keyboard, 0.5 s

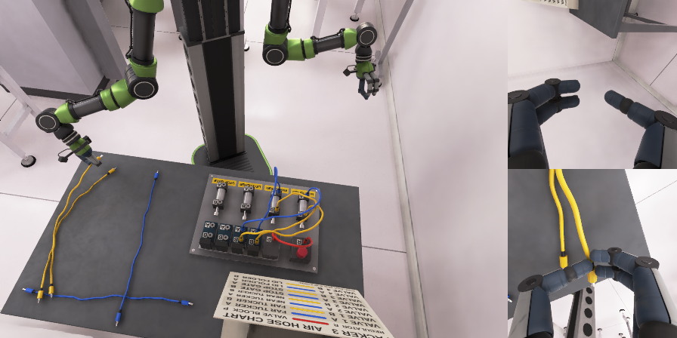R -638 1022 625, -1 100 -1, -85 0 53, 0, tips 0 -9 127, 12 5 132, -12 10 130. L 479 828 826, 18 47 -86, 3 88 48, 31, tips 0 24 129, 12 -24 130, -12 -24 130. Base. Camera 1073, 2 86 51, 100 -2 0

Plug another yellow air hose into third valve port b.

R> d15 r114 s25 k14 e2 j10
